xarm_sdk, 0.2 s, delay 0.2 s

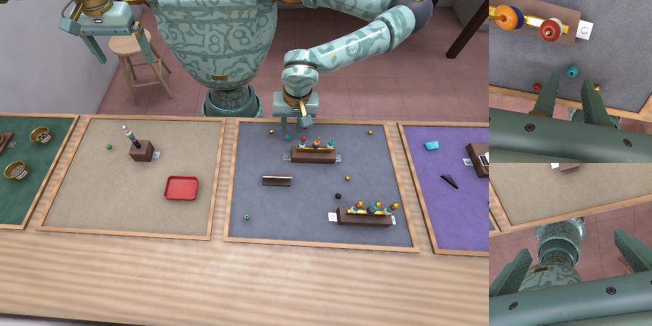R 373 -175 259, 0 0 -100, 0 -100 0, 110. L 427 245 64, -1 1 -100, -1 -100 -1, 30. Base. Camera 881 168 657, -49 -7 -87, -6 100 -5
right.set_servo_cartesian([372.7, -175.4, 258.5, 180.0, 0.1, 0.0])
right.set_gripper_position(850)
left.set_servo_cartesian([426.5, 245.1, 64.4, -179.6, 0.4, -0.5])
left.set_gripper_position(235)
base.move(0.0, 0.0, 0.0)

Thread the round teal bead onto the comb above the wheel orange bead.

right.set_servo_cartesian([372.7, -175.3, 258.5, 180.0, 0.0, 0.0])
left.set_servo_cartesian([423.5, 243.8, 44.3, -179.8, 0.4, -0.5])
base.move(0.1, -0.2, 0.0)
